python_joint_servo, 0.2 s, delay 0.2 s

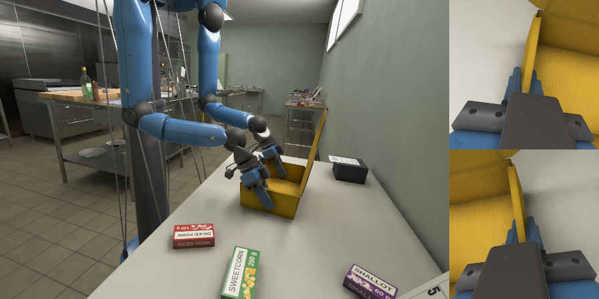R joints -13 -10 97 -9 -53 16, 487 -152 34, 58 0 -82, 0 -100 0, 13. L joints -22 -8 95 -16 -56 29, 486 103 34, 57 1 -82, 2 -100 0, 15. Torso joints 770. Base. Camera 578 -750 400, -37 87 -32, 91 40 5
right.servo_j([-0.223, -0.179, 1.697, -0.158, -0.924, 0.276])
right.gripper.move(0.013)
left.servo_j([-0.391, -0.135, 1.656, -0.279, -0.973, 0.499])
left.gripper.move(0.015)
torso.move(0.770)
base.move(0.000, 0.000, 0.000)

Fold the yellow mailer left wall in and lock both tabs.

right.servo_j([-0.224, -0.185, 1.692, -0.161, -0.892, 0.278])
right.gripper.move(0.004)
left.servo_j([-0.387, -0.139, 1.670, -0.285, -0.957, 0.488])
left.gripper.move(0.029)
